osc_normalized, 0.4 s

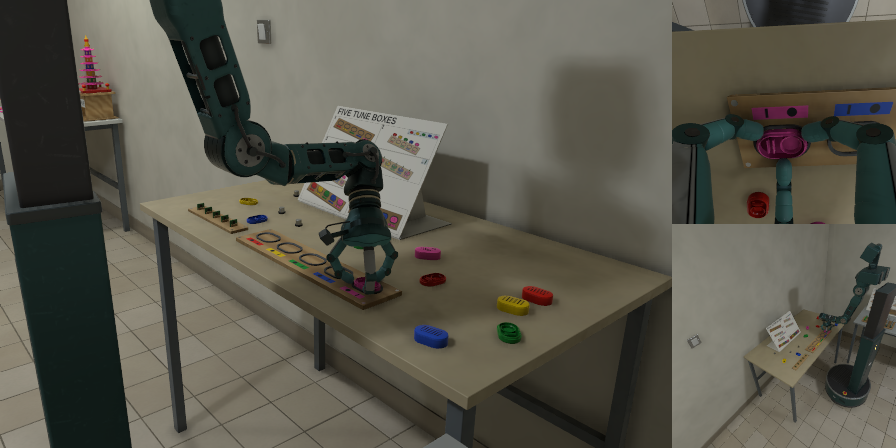R 399 -24 14, 0 0 -100, 38 92 0, 47, tips 0 -34 137, 26 15 137, -27 15 137. Base. Camera -153 -909 495, 46 83 -32, 88 -48 0

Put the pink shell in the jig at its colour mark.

[0.000, 0.001, 0.017, 0.000, 0.000, 0.000, 0.26, 0.000, -0.006, 0.010, 0.010, 0.005, 0.013, -0.011, 0.004, 0.016, 0.000, 0.000, 0.000]
